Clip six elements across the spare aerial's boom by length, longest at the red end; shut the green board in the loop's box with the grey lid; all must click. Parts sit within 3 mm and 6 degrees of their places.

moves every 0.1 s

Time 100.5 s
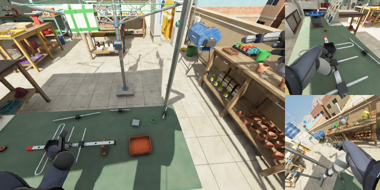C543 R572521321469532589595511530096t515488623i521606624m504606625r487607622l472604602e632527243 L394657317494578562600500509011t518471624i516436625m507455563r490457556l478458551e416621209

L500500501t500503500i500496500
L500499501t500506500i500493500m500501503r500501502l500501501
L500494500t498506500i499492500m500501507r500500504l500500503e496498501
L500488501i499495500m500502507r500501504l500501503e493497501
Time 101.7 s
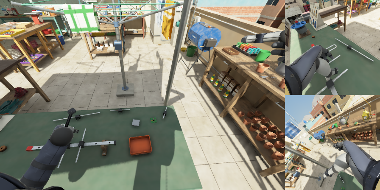C543 R572521321469532589595511530096t515488623i521606624m504606625r487607622l472604602e632527243 L403643332509590543598500480022t516479624i515428625m507457574r490460566l478461559e400620232

L517494524490515503500e487496539
L516495524490514503500e489495539
L516496524490514503500
L517497523490515504500
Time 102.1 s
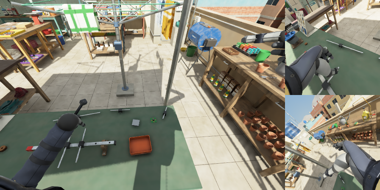C543 R572521321469532589595511529096t515488623i521606624m504606625r487607622l472604602e632527243 L410641342512596527592500460021t516479624i515428625m507457574r490460566l478461559e395619248

L517498522491515505500
L517499522491515505500
L518499522491515506500
L518500523492515506500
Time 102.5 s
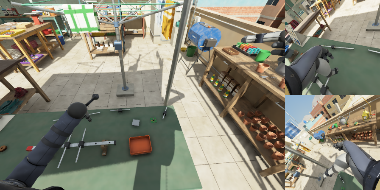C543 R572521321469532589595511529096t515488623i521606624m504606625r487607622l472604602e632527243 L418640351508599510580500440021t516479624i515428625m507457574r490460566l478461559e395616264

L518501523492514506500
L518502522493514507500
L519502522493515508500
L520503523494515508500
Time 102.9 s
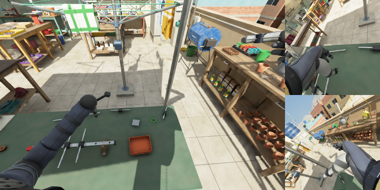C543 R572521321469532589595511529096t515488623i521606624m504606625r487607622l472604602e632527243 L425641360498600498566500425021t516479624i515428625m507457574r490460566l478461559e399614277

L520504523494515508500
L521505523494515508500e513493526
L522506524495515508500
L522507524496514509500
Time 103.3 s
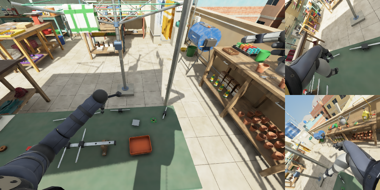C543 R572521321469532589595511529096t515488623i521606624m504606625r487607622l472604602e632527243 L434643370485598491547499412021t516479624i515428625m507457574r490460566l478461559e406612288

L523509524496514510500
L524510525497515509500
L526512525497515509500
L527515525498515510500
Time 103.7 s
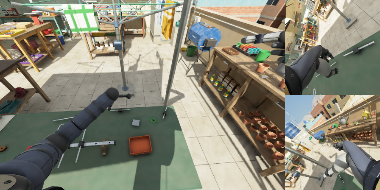C543 R572521321469532589595511529096t515488623i521606624m504606625r487607622l472604602e632527243 L443647381469594490528499404021t516479624i515428625m507457574r490460566l478461559e415610298

L528520525499515510500
L528524524499514510500
L524526519500511508500
L518527513500508505500
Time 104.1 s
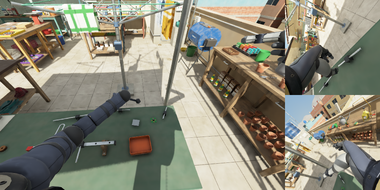C543 R572521321469532589595511529096t515488623i521606624m504606625r487607622l472604602e632527243 L454657391454589496508499400021t516479624i515428625m507457574r490460566l478461559e428609305

L509522507500505502500
L503515502
L500507500
L500503499501500500500
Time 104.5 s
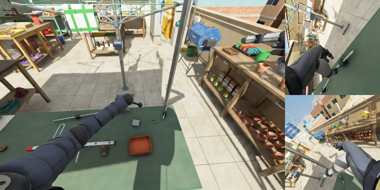C543 R572521321469532589595511530096t515488623i521606624m504606625r487607622l472604602e632527243 L456664393452588497504499400021t516479624i515428625m507457574r490460566l478461559e432610305

L500500500
hold
hold
hold
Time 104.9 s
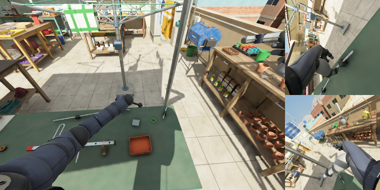C543 R572521321469532589595511530096t515488623i521606624m504606625r487607622l472604602e632527243 L456664393452587498504500400021t516479624i515428625m507457574r490460566l478461559e432610305

L500510499
L500520499t500496500i500503500
L500521498i500505500
L500515500t500491499i501508499m500500499r500500499
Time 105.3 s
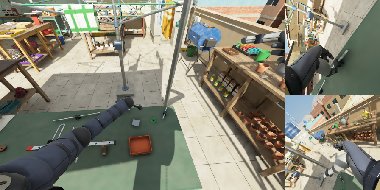C543 R572521321469532589595511529096t515488623i521606624m504606625r487607622l472604602e632527243 L456670392452587498504500400016t516476624i515431625m507457574r490460566l478461559e434611304

L500508500500501499500t500498500i500502500m499500500r500500501
Lt499497500i499503500
L499500500500500500500t499498501i499502501r500500501
L500499500t500497500i500503500
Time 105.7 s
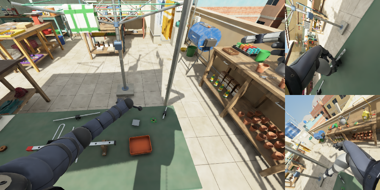C543 R572521321469532589595511530096t515488623i521606624m504606625r487607622l472604602e632527243 L456672392452588498504500400011t515472625i515434626m506457574r490460567l478461559e435611304

L500495500t501493498i501507498r500500499
L499489500t502481494i503519494m501500497r500500497l501500498
L497479499500502500500t503473490i505527489e485496501
L493469497500504500500t503473489i505527488m500500497r500500497l501500497e476494500
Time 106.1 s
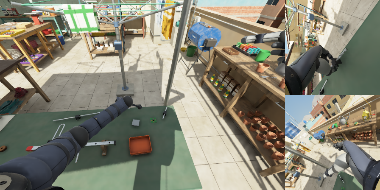C543 R572521321469532589595511530096t515488623i521606624m504606625r487607622l472604602e632527243 L455665392452588499502500400008t515470624i515437625m507457571r490460564l479461557e432610304

L486460494500509500500i505525489m500500497r500500497e463493495
L480457490500514500500t502475491i504524491m500500497r500500497l501500498e453491490
L476463486499518500500t502477492i504522491m500500497r500500497l500500498
L475470483499519500500t502479492i504521492m500500497r500500497l500500498
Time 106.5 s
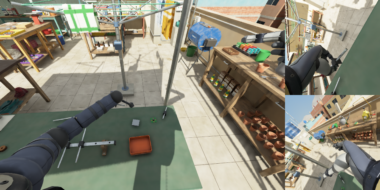C543 R572521321469532589595511530096t515488623i521606624m504606625r487607622l472604602e632527243 L447649388453588510480500402008t515470624i515437625m507457568r490460561l479460555e414607301

L477477480499519500500t501481493i503519493m500500497l500500498
L479482478500519500500t501483494i503517494m500500497r500499497l500499498
L481486475500519499500t501484495i503516494m500500497l500499498
L483488473499520499500m500499498
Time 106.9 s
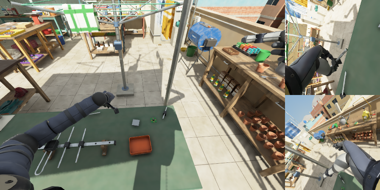C543 R572521321468532589595511530096t515488623i521606624m504606625r487607622l472604602e632527243 L439641379457588523454500411008t515470624i516437625m507457564r490459557l479460552e394600291

L485490471499520500500t502482495i503517494m500499498r499499499l500499499
L486492469499519500500t502479493i503520493m500499499l500499499
L488495466499519500500t503477492i503522492m500499499r500499499
L490496465500519499500t503476491i503524491r500499499
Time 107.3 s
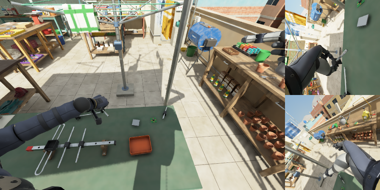C543 R572521321469532589595511530096t515488623i521606624m504606625r487607622l472604602e632527243 L434638366465587534430500428009t515470624i516437625m507455563r490458557l478459551e378587279

L492498463500519499500i503523491
L493499461499519499500t502477492r500499499
L495501459499520500500t502479493i503521492
L496503458499520500500t502480493i502520492
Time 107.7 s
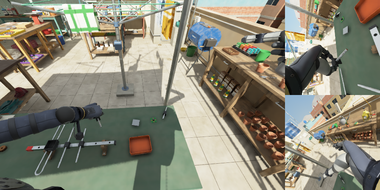C543 R572521321469532589595511530096t515488623i521606624m504606625r487607622l472604602e632527243 L432638349476587542413500451009t515470624i515437625m507455563r490457556l478458551e368567270

L498506457499519500500i503519493
L499508456499519499500t502482494i503518494
L500511455499519499500
L500515455500519500500i503517494
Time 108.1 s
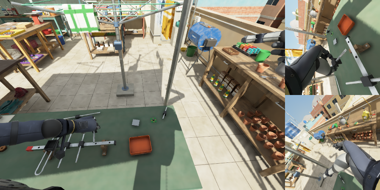C543 R572521321469532589595511530096t515488623i521606624m504606625r487607622l472604602e632527243 L432641331489588547403500477009t515470624i515436625m507455563r490457556l478458551e365550266

L501520461500516500500t502483495
L501521470499512499500
L500519482499507500500
L500514492
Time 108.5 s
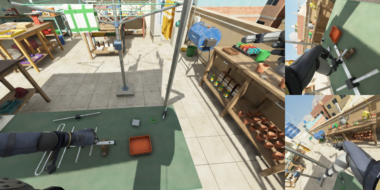C543 R572521321469532589595511530096t515488623i521606624m504606625r487607622l472604602e632527243 L433649320496588548400500492009t515470624i516437625m507455563r490457556l478458551e365550264

L500507497500501500500t502482494
hold
L500500499
Lt503480494i503519494
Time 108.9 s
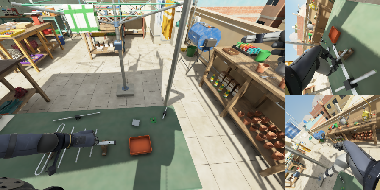C543 R572521321469532589595511530096t515488623i521606624m504606625r487607622l472604602e632527243 L433651320496588548400500493009t515470624i516437625m507455563r490457556l478458551e365551264

Lt503480493i503519493
hold
L500501500t502481494i502519493
L500503501498499499500
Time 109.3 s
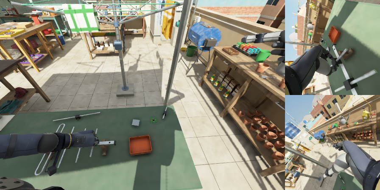C543 R572521321469532589595511530096t515488623i521606624m504606625r487607622l472604602e632527243 L433651320496588548400500493009t515470624i516437625m507455563r490457556l478458551e365551264

L501504502497499498500
L501507502t502482494i503517494
L500508501t502483495
L500509501499500500500i503516495
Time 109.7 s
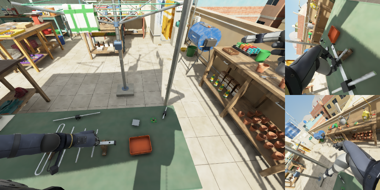C543 R572521321469532589595511530096t515488623i521606624m504606625r487607622l472604602e632527243 L433654320497589546400501492009t515470624i516437625m507455563r490457556l478458551e365554265

L500509500t502482494i502518494
L500509500t504472489i505527489m500500501
L500508500t504468486i505530486
L500508499t505467486i506531486
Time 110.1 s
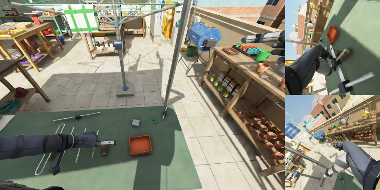C543 R572521321469532589595511530096t515488623i521606624m504606625r487607622l472604602e632527243 L433657321498589546400502492008t514469624i515437625m507455563r490457556l478458551e365557266

L500511499t505468486
L500513499m500500499
L500514500
L499515499
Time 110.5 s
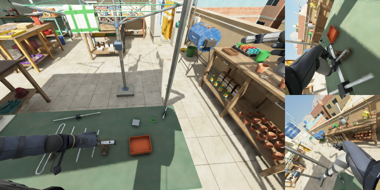C543 R572521321469532589595511530096t515488623i521606624m504606625r487607622l472604602e632527244 L434657322498589546400502492009t513471624i515439624m507455562r490457556l478458551e365558267

hold
hold
hold
L498509499t505471489i505525489
L498504499t502487497i502511497
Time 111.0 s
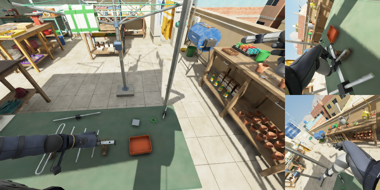C543 R572521321469532589595511530096t515488623i521606624m504606625r487607622l472604602e632527244 L433657321498589546400502492009t513471624i515439624m507455562r490457556l478458551e365558266

L498502499t500501500i500499500
L499501499t500502500i500498500
L499500499t500503500i500498500
L500499500t500504500i500497500
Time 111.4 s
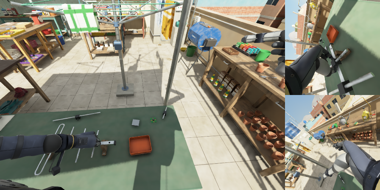C543 R572521321469532589595511530096t515488623i521606624m504606625r487607622l472604602e632527243 L433657320497589545400501492014t513474624i515435625m507455562r490457556l478458551e365557266

L500494500t500506500i500493500m500501504r500500503l500500502
L501488501t501505500i500492500m500501506r500501503l500501503
L506481503500501500500i500495500r500502507l501502506
L513477507501502500500m500500506r500501504
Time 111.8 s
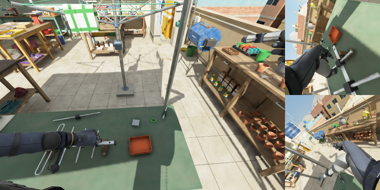C543 R572521321469532589595511530096t515488623i521606624m504606625r487607622l472604602e632527243 L435651321498589546400502492022t514479624i515428625m507456568r490459561l479460555e365553266

L526478515501504501500m499500506l500500503
L537480521501505501500r500500502l500500502e502534501
L544483524502506500500m500500503e505552502
L546486527503507499500r500500502e512559510
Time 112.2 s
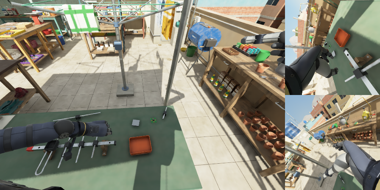C543 R572521321469532589595511529096t515488623i521606624m504606625r487607622l472604602e632527243 L450643331500588548400501499022t514479624i515428625m506456574r490459564l478460558e366565267

L544492526503506500500m500500501r500500502l500500501e519560516
L545493527503506500500
L545496526503505500500
L545497526503505500500r500501501l501501501
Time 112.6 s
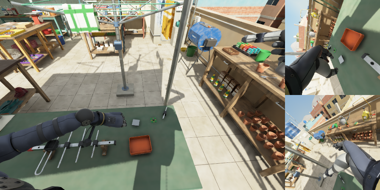C543 R572520321469532589595511529096t515488623i521606624m504606625r487607622l472604602e632527243 L470640342504586551400501508022t514479624i515428625m506457574r490459565l478460559e377588275

L545498526503506500500
L545500526503506499500
L545501526503505499500
L544502526503505499500
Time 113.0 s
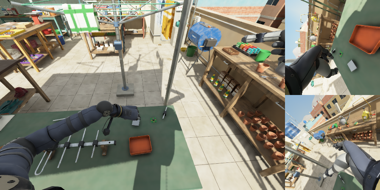C543 R572520321469533589595511529096t515488623i521606624m504606625r487607622l472604602e632527243 L489640353509584554401501516022t514479624i515428625m506457574r490460566l479461560e394602288

L544503526503506500500
L544504526503506500500
L545505526503506499500
L544507526503505499500
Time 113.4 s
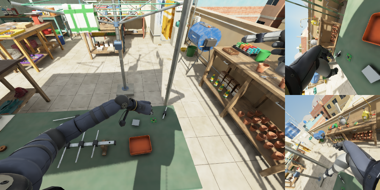C543 R572521321469532589595511529096t515488623i521606624m504606625r487607622l472604602e632527243 L508642365515581556403500525022t514479624i515428625m506457574r490460566l479461560e412607300

L544509526503505499500
L543511526503506499500
L542514525503506499500
L542517525503505499500
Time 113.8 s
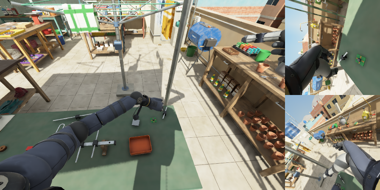C543 R572521321469532589595511529096t515488623i521606624m504606625r487607622l472604602e632527243 L527647376520579558406500533022t514479624i515428625m506457574r490460566l479461560e432606308

L540522524503505499500
L536526522503504498500
L527528517502503498500
L518527512501502499500
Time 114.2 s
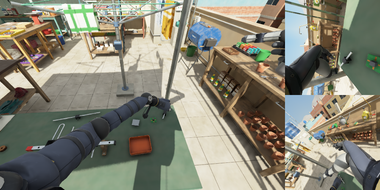C543 R572521321469532589595511529096t515488623i521606624m504606625r487607622l472604602e632527243 L541658384525577558408501539022t514479624i515428625m506457574r490460566l479461560e454604311

L508522506501501500500
L502515502
L499508500
hold
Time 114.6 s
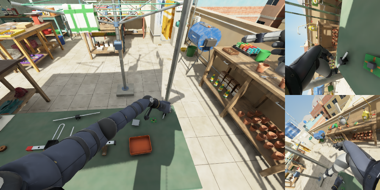C543 R572521321469532589595511529096t515488623i521606624m504606625r487607622l472604602e632527243 L543663385525577559408500539022t514479624i515428625m506457574r490460566l479461560e462603310

L500500500
hold
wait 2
L500510499500499500500
L500519499t501497501i500502501
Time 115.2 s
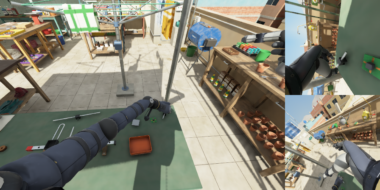C543 R572521321469532589595511530096t515488623i521606624m504606625r487607622l472604602e632527243 L543666385525577559408500538022t514479624i515428625m506457574r490460566l479461560e463603310

L501520499500499500500t501490501i500510501
L501514501t501492499i501507499m500500499r500500499l500499499e513494500
L500508500t500498500i500503500m500500501r499500500l500499500e507494502
Lt500497499i500505499m500500501
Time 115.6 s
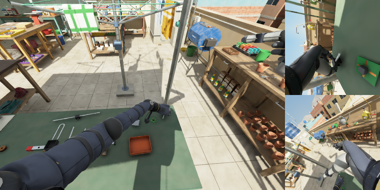C543 R572521321469532589595511530096t515488623i521606624m504606625r487607622l472604602e632527243 L543672385524577559407500538012t515473624i516434625m506457574r490460566l479461559e468602309

Lt501484496i502517496m500500498r500499498l500500499
L499499500t503472490i505528489m500500497r500500497l500500497
L499495501t503468487i505531486m500500497
L498490500t503471489i505527488m500500497r500500497l501500497
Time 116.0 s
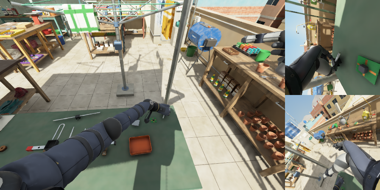C543 R572521321469532589595511530096t515488623i521606624m504606625r487607622l472604602e632527243 L543670385524577559407500538008t515470624i515438625m506456572r490460563l479460557e467602309

L494480499t503474491i505525490m500500497r500500497
L487472499500499500500t502478492i503522491m500500497l501499498e460502508
L476466497500498500500t502481494i503519493m500500497r500500497l500499498
L466464494500497500500t502485495i503515495m500500497l500500498
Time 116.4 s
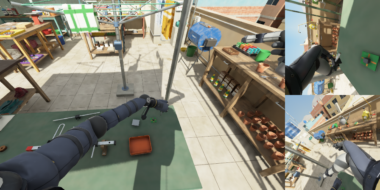C543 R572521321469532589595511530096t515488623i521606624m504606625r487607622l472604602e632527243 L536658384523577560407499536008t515470624i516437625m506456568r490460560l479460554e451603312

L458468492500496500500t501487496i502513496m500500497r500499497l500500498e443501498
L455472490499496499500t501489497i501512496m500500497l500499498
L452477489499495499500t501488497m500500497r500499498l500499498
L451480487500495500500t501487497m500499498r500499499
